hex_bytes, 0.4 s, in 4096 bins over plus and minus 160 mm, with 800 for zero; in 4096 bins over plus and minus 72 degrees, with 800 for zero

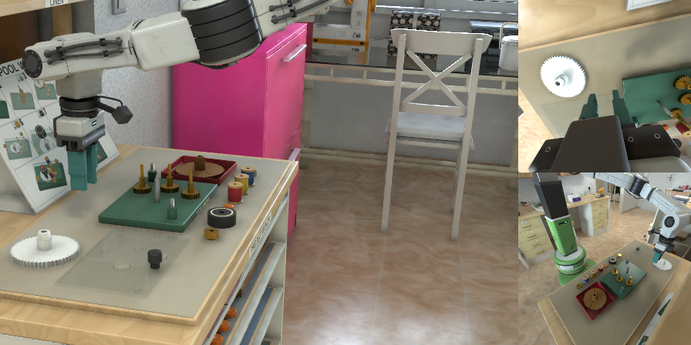R -301 439 1243, 0 100 0, 21 0 98, 29. Base. Camera 554, 1 32 95, 100 -3 0

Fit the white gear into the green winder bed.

9213D1915800800800AFA800800800
